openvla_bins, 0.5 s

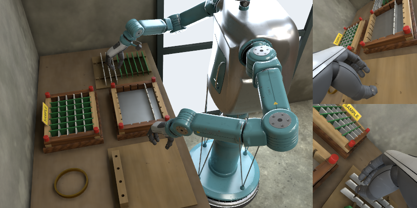R -202 -186 1584, -2 73 68, -97 15 -19, 12, tips 15 33 124, 21 60 125, 4 60 125. L 20 148 1191, 1 73 69, 80 41 -44, 33, tips 15 -23 124, 21 -71 125, 4 -71 126. Base. Camera 1065, 0 -73 -69

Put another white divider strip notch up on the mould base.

71 91 182 129 133 127 32 128 128 128 128 128 128 128 128 128 128 128 128 128 128 128 90 128 128 128 128 128 128 128 128 128 128 128 128
